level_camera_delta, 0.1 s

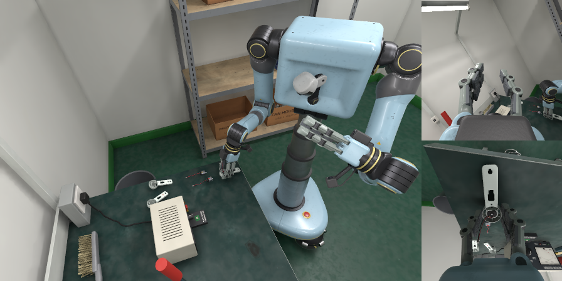R -10 911 709, -28 95 -12, 43 1 -90, 39. L 200 417 461, -81 -30 50, 28 54 79, 35. Camera 942, -5 70 71, 100 8 0

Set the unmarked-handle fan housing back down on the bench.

R500500500500500500517 L500500500500500500500
